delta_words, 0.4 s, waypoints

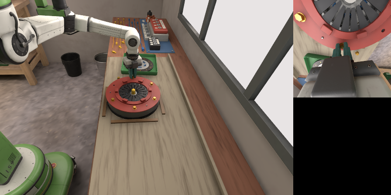R -51 581 820, 0 100 0, -91 0 -42, 13. Base. Camera 696, 4 68 73, 100 -6 0

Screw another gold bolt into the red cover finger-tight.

R down 1 away 1 cw 52 close 5 B500500500
